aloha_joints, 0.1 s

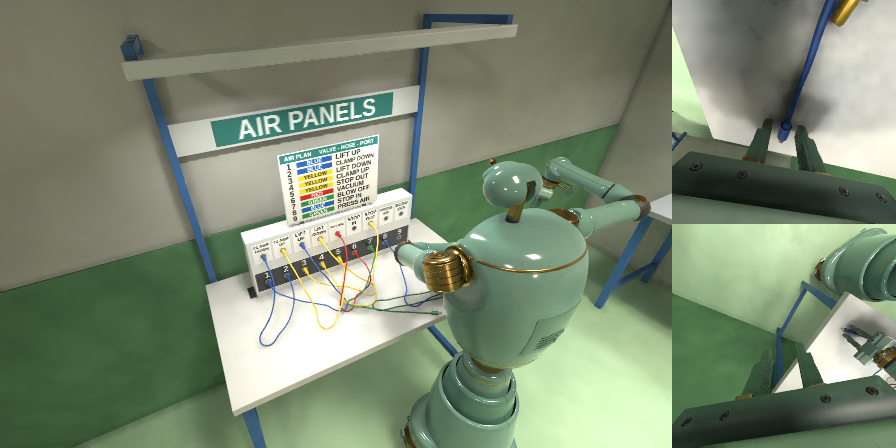R joints 94 105 -76 115 137 -109 6, 323 -498 277, 15 14 -98, -64 77 1, 31. L joints 69 -8 -104 85 73 -64 34, 310 -201 15, 2 -43 -90, 100 6 -1, 32. Torso joints 340. Base. Camera -477 803 1079, 76 -33 -55, -42 -90 -4
[1.204, -0.145, -1.821, 1.491, 1.280, -1.112, 0.588, 0.29, 1.635, 1.836, -1.323, 2.012, 2.393, -1.910, 0.112, 0.29, 0.340, 0.000, 0.000, 0.000]

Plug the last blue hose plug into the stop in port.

[1.204, -0.151, -1.824, 1.488, 1.276, -1.118, 0.594, 0.00, 1.635, 1.837, -1.323, 2.011, 2.393, -1.910, 0.111, 0.29, 0.340, 0.000, 0.000, 0.000]
